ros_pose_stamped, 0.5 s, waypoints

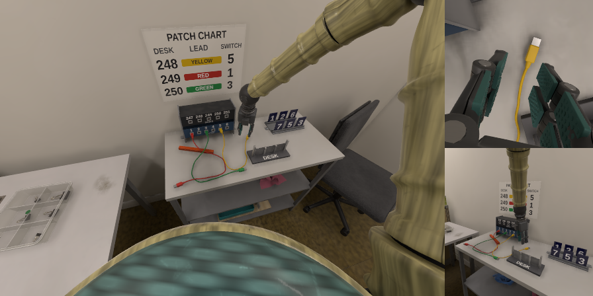R 758 -57 78, 17 -3 -99, -20 -98 0, 38. Camera 129 8 610, 68 6 -73, 10 -100 0
pose: {position: {x: 0.7577, y: -0.0568, z: 0.0777}, orientation: {x: 0.992, y: -0.098, z: 0.084, w: 0.009}}
gripper: {position: 0.0382}

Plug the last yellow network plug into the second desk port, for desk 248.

pose: {position: {x: 0.7650, y: -0.0732, z: 0.0514}, orientation: {x: 0.990, y: -0.112, z: 0.084, w: 0.010}}
